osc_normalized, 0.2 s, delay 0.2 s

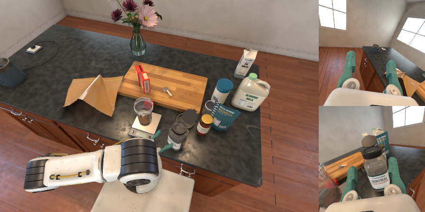R 44 -383 190, -54 -84 0, -84 54 0, 72. L 548 -22 479, 91 -42 -2, -42 -91 -1, 72. Camera -34 -69 913, 18 -55 -81, -95 -32 0

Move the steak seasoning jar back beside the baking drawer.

[0.000, 0.002, 0.000, 0.000, 0.000, 0.000, -1.00, 0.000, 0.000, 0.000, 0.000, 0.000, 0.000, -1.00]
